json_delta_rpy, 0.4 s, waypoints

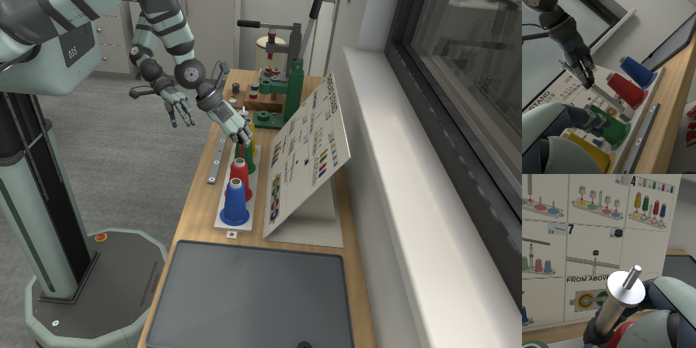R 494 -1 919, 22 41 -88, 72 -68 -13, 24, tips 13 24 104, 20 59 105, 5 61 105, -9 35 49. L 301 165 837, 36 -34 -87, -64 58 -49, 81, tips 13 11 103, 20 -89 104, 5 -89 105, -8 -34 56. Base. Camera 559 -787 1430, -1 78 -62, 100 6 7

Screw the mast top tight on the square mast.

{"right": {"position": {"x": 0.3, "y": 0.8, "z": -0.3}, "rotation": {"roll": -0.1, "pitch": 0.2, "yaw": 2.5}, "grip": 0.47, "thumb": {"thumb_x": 0.0, "thumb_y": -8.0, "thumb_z": 0.0}, "index": {"index_x": 0.0, "index_y": 4.9, "index_z": 0.1}, "middle": {"middle_x": 0.0, "middle_y": 3.0, "middle_z": 0.2}, "ring": {"ring_x": 0.0, "ring_y": -1.0, "ring_z": 4.6}}, "left": {"position": {"x": -0.2, "y": 0.7, "z": -0.5}, "rotation": {"roll": 0.1, "pitch": 0.0, "yaw": 0.1}, "thumb": {"thumb_x": 0.0, "thumb_y": -0.3, "thumb_z": 0.1}, "index": {"index_x": 0.1, "index_y": 0.0, "index_z": 0.0}, "middle": {"middle_x": 0.1, "middle_y": 0.0, "middle_z": 0.0}, "ring": {"ring_x": -0.1, "ring_y": 0.4, "ring_z": 0.0}}, "base": {"forward": -0.3, "left": -0.2, "turn_left": 0.0}}
